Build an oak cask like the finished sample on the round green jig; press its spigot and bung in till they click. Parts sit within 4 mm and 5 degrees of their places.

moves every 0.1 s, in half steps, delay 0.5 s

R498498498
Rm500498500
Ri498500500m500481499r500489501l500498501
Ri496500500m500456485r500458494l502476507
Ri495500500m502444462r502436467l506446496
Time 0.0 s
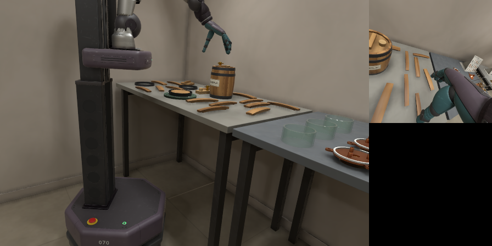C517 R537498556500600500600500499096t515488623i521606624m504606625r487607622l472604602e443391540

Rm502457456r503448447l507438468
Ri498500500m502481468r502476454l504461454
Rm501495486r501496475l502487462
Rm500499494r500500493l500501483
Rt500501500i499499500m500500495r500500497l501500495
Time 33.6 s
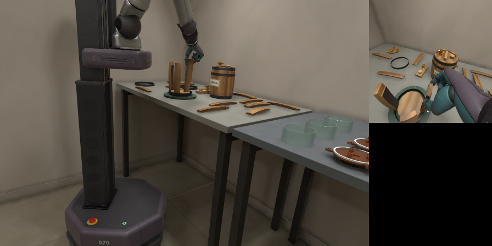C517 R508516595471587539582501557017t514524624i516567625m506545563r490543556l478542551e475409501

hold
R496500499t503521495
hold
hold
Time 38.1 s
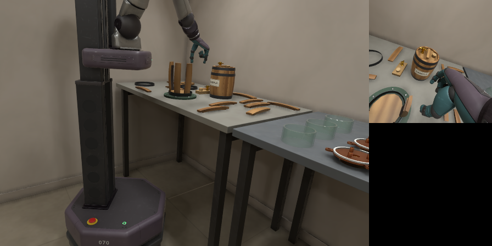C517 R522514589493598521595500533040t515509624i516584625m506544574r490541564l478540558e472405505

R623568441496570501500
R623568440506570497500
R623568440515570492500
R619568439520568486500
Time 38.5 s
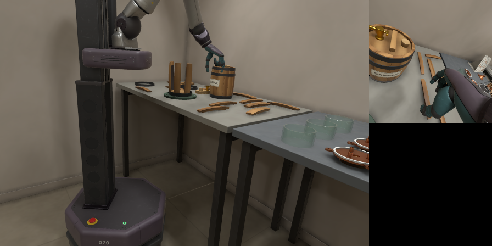C517 R545525579501600499600499491040t515509624i516584625m506544574r490540565l479539559e490413517

R608572444522564483500
R593576452521556481500
R561572468514538486500
R531562482507520491500
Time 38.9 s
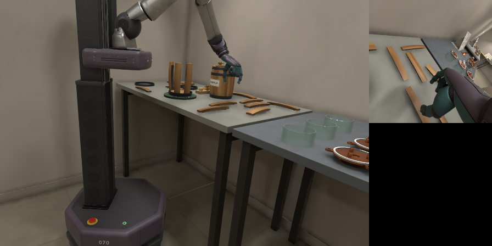C517 R567537569499600498587500450040t515509624i516584625m506544574r490540566l479539559e504427522

R509538493
hold
hold
hold
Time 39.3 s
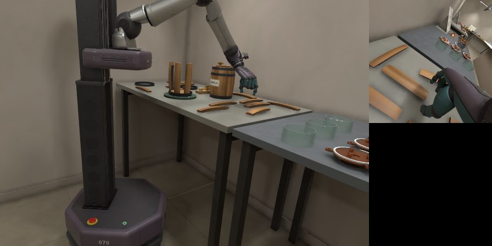C517 R587549560511599509562501422040t515509624i516584625m506544574r490540566l479539559e513443524

R496502497t500501500i499499500
R496516499t500505500i499495500
R496532499i500495500
R496542499i500495500
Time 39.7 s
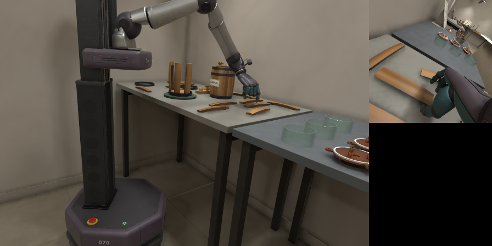C517 R590556559514598510558500418040t515509624i516584625m506544574r490540566l479539559e516450525

R494540497t500504500i500495500
R494526497i500495500
Rt500504500i500495500
Rt500504500i500495500
Rt500504500i500495500
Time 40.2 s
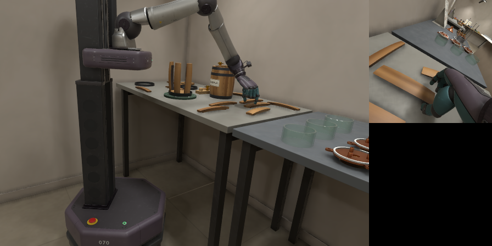C517 R589560559514598510558500418034t515513624i515580625m506544574r490540566l479539559e517452525

Rt500504500i500495500
Rt500504500i500495500
Rt500504500i500495500
R498494498t500501500i500497500
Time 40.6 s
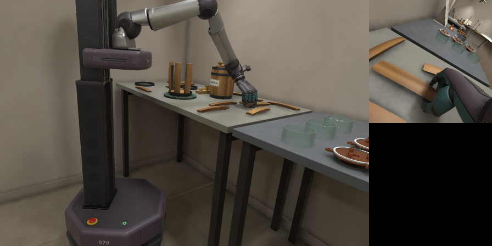C517 R589564559514598510558500418028t515517624i515575625m506544574r490540566l479539559e518455526

R500474500497500504500t501505499i501495499
R502450500495500507500t501510498i501490497m500500497r500500497l500500498
R504424503493500509500t501515497i502486496l501500497
R506410503491500511500m500500497r500500497
